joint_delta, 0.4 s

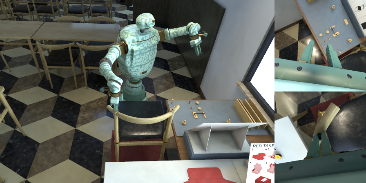R joints 107 55 -88 42 131 -126 -19, 535 -576 1081, 0 0 -100, -77 64 0, 8. L joints 122 47 -83 107 128 -125 -63, 518 246 1225, 49 13 -86, 27 -96 1, 32. Torso joints 323. Base. Camera 1290 -1044 1976, -58 49 -65, 62 79 5

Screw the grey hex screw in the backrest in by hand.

R522501446502521529999492 L499500500500499501499500 B500500500
